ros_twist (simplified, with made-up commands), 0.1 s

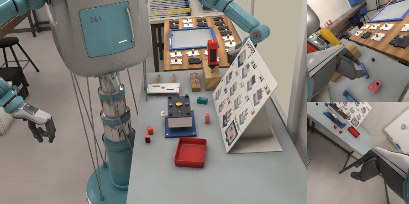R 413 -342 952, 0 0 -100, 58 82 0, 10, tips 15 29 125, 15 64 125, 7 44 74. L 142 600 865, -16 16 -97, 71 70 -1, 11, tips 15 -28 125, 15 -66 126, 6 -43 74. Base. Camera 1409 -335 1599, -80 31 -51, 40 91 -9

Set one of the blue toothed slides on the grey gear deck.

right_twist: {linear: {x: 0.000, y: 0.000, z: 0.000}, angular: {x: 0.00, y: 0.00, z: 0.00}}
right_gripper: {position: 0.010}
right_thumb: {thumb_x: 0.000, thumb_y: 0.000, thumb_z: 0.000}
right_index: {index_x: 0.000, index_y: 0.000, index_z: 0.000}
right_middle: {middle_x: 0.000, middle_y: 0.000, middle_z: 0.000}
left_twist: {linear: {x: 0.000, y: -0.001, z: -0.018}, angular: {x: 0.00, y: 0.00, z: 0.00}}
left_gripper: {position: 0.012}
left_thumb: {thumb_x: 0.000, thumb_y: 0.000, thumb_z: 0.000}
left_index: {index_x: 0.000, index_y: 0.000, index_z: 0.000}
left_middle: {middle_x: 0.000, middle_y: 0.000, middle_z: 0.000}
cmd_vel: {linear: {x: 0.000, y: 0.000}, angular: {z: 0.00}}
